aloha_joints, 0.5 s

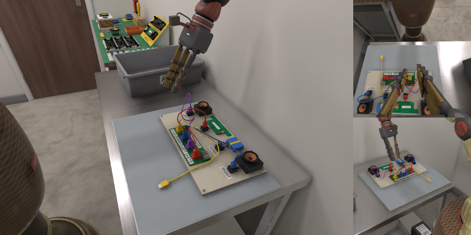R joints -1 44 16 63 -2 84 -1, 646 7 203, -47 -4 -88, -5 100 -2, 29. Torso joints 243. Camera 442 -543 507, 29 75 -59, 93 -36 0
[-0.022, 0.773, 0.283, 1.105, -0.028, 1.462, -0.014, 0.22, 0.243]

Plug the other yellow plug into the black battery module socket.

[0.104, 0.594, 0.354, 1.275, 0.155, 1.259, 0.380, 0.22, 0.243]
